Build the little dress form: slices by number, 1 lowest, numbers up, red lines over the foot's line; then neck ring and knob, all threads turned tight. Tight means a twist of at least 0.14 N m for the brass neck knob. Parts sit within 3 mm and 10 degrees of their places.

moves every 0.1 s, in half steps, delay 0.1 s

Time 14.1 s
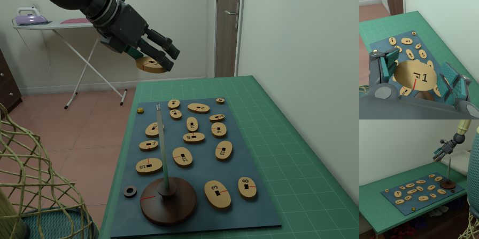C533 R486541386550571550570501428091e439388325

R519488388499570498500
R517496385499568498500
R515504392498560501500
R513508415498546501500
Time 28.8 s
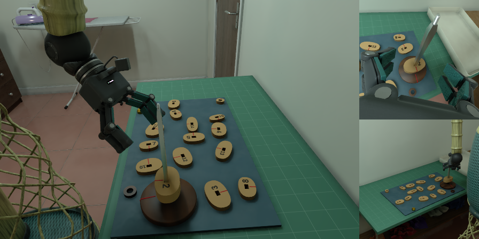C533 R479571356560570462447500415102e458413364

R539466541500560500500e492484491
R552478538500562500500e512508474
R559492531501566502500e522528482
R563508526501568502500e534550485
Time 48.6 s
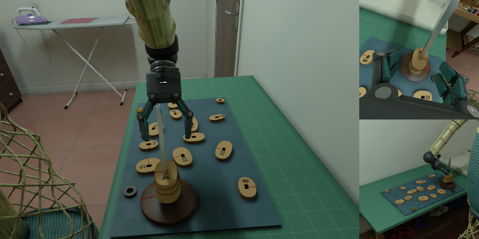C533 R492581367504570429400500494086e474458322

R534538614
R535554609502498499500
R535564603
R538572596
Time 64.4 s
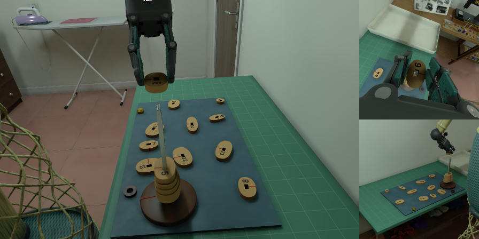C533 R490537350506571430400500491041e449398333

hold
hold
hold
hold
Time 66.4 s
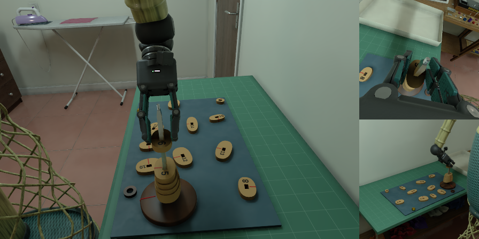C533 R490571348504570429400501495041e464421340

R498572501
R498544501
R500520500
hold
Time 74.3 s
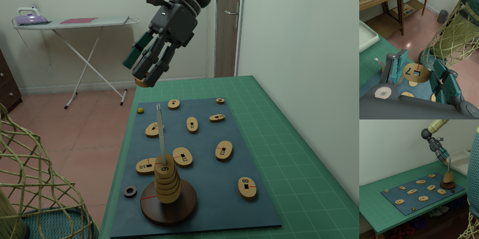C533 R480543371436571471458500591060e464425318

R533474411500546500500
R532494416500538500500
R525504436498528501500
R515506462498516501500
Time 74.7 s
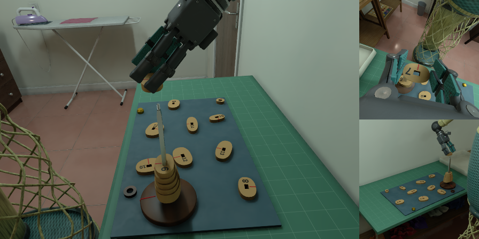C533 R486539353429571493490499600060e456424296

R505504488
R500500500
hold
hold
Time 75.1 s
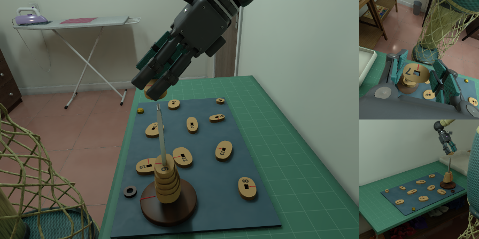C533 R488539350429570496494500600060e455425292

R500516500
R500534503499500498500
R500550503
R500558503
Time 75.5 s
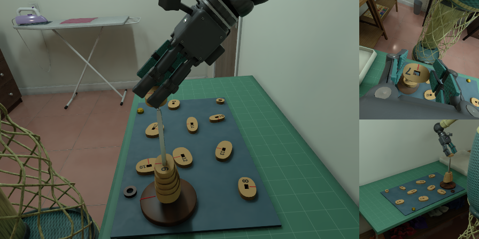C533 R488544350429571496494500600060e456427293

R498562501502500499500e519530513
R500566500e520534515
R498578501
R498592501
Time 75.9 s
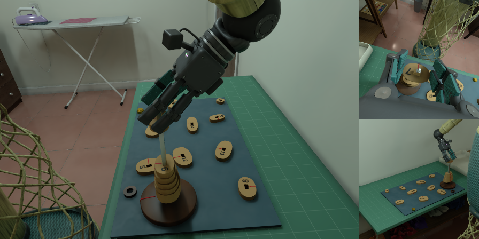C533 R488559350429571496494500600060e461435296

R500596500
R498590501
R498566501
R498540501
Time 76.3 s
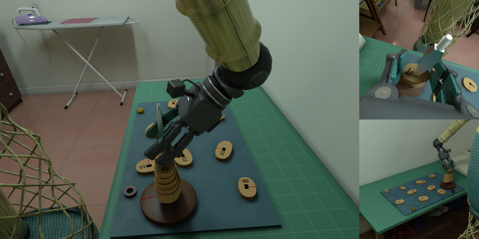C533 R488579350429570496494500600060e466449299

R498516501
hold
hold
hold
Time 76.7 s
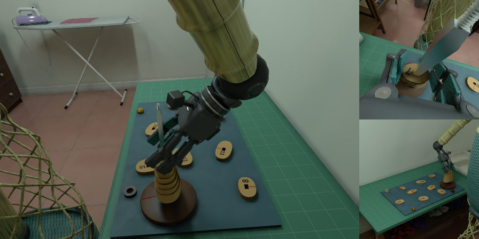C533 R488583350430571496494500600060e468452300

hold
hold
hold
R498498501500500500513
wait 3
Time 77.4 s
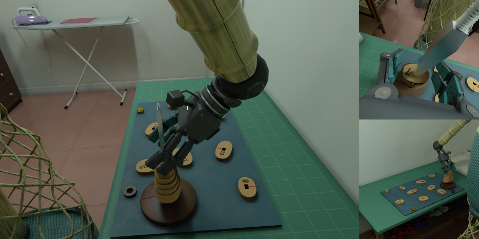C533 R488582350430571496494500600073e468452300

R508492501
R523478502
R541464505500494500500
R562452509500486500500
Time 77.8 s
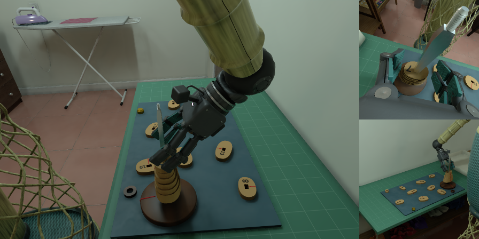C533 R491579350430571496494500600073e467451300

R578456513500470500500
R588476519498452501500
R592502523498440501500e530528612
R587522524500436500500
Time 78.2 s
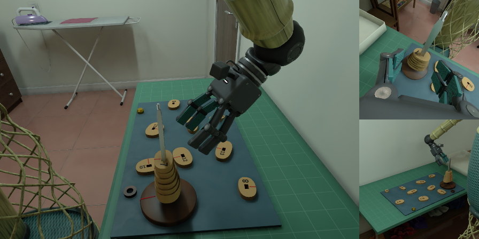C533 R509572353433571477467499594073e471452312

R577538522499432498500
R569552518499430498500
R562564516499430498500
R555572517500432497500
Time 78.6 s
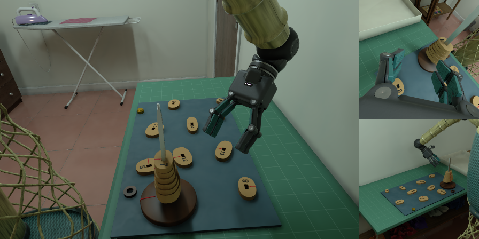C533 R526580357452570447426499567073e476462334

R550580516500432497500
R543588514499432498500
R536584512499442498500
R527570511502458499500e498532535
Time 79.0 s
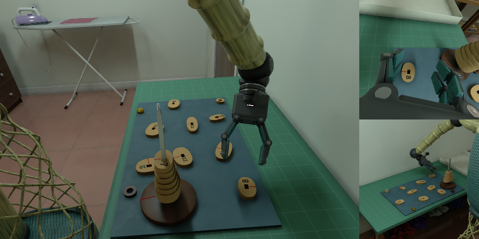C533 R537598360483570431403500524073e478473348

R515546506502474499500e501520520
R505520503e498506507
hold
hold
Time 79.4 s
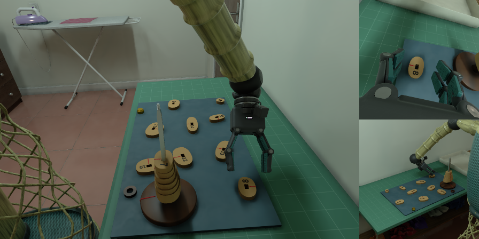C533 R540606361494570429400500508073e477478353

hold
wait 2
R499502498
hold
hold
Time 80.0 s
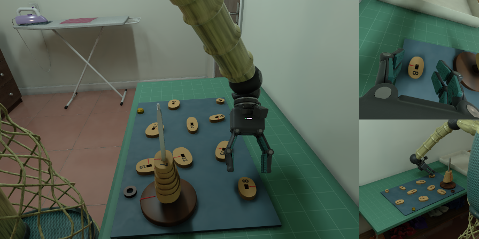C533 R540606361494570429400500508073e477478353

hold
R501514486500498500500
R500528472
R498532473
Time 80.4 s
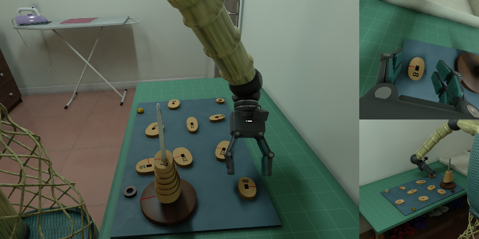C533 R540609359495570429400500507073e477479352

R499528483
R499520493
R497512497
hold
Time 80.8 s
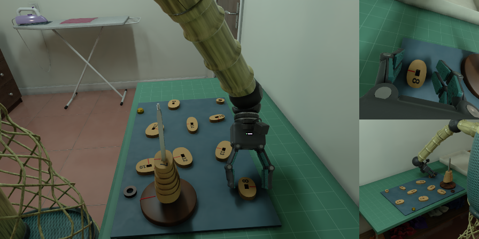C533 R540614356495570429400500507073e477483351

hold
hold
hold
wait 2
R500500500500500500464
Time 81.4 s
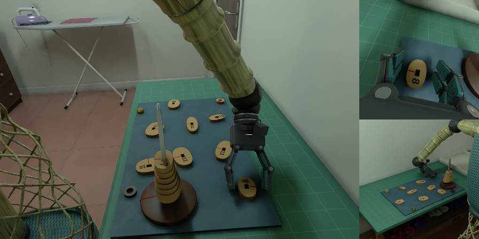C533 R540614355495570429400500507073e477484351

hold
hold
hold
hold
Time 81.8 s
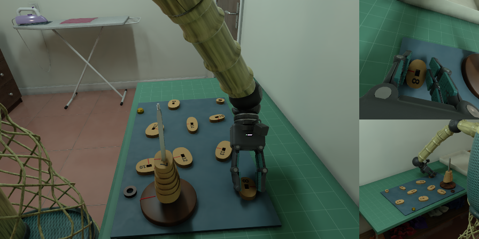C533 R540615355495570429400500507042e477484351

hold
R500488500500500500494
R500466500500498500500
R501438502500480500500
R506414501500454500500
